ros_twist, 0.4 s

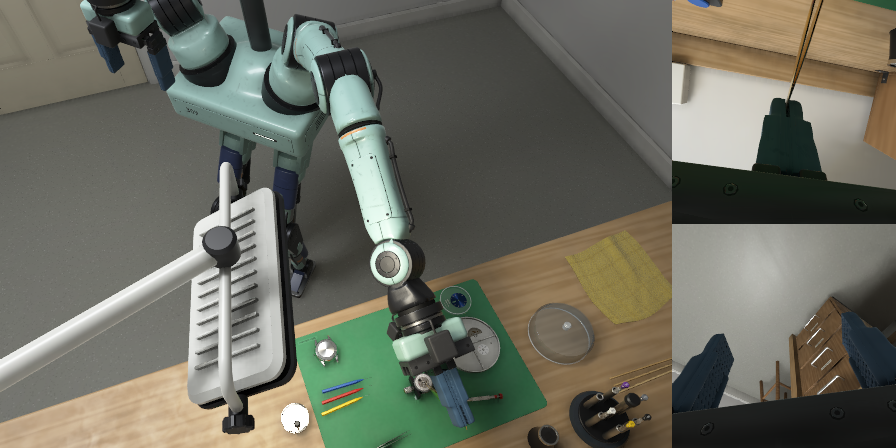R 295 34 270, 0 0 -100, 0 100 0, 94. L 546 696 107, 62 69 -36, -74 67 0, 1. Camera 782 622 828, -51 -24 -82, -43 90 0

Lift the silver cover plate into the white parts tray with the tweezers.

right_twist: {linear: {x: 0.000, y: 0.000, z: 0.000}, angular: {x: 0.00, y: 0.00, z: 0.00}}
right_gripper: {position: 0.094}
left_twist: {linear: {x: -0.002, y: -0.001, z: -0.006}, angular: {x: 0.00, y: 0.00, z: 0.00}}
left_gripper: {position: 0.004}
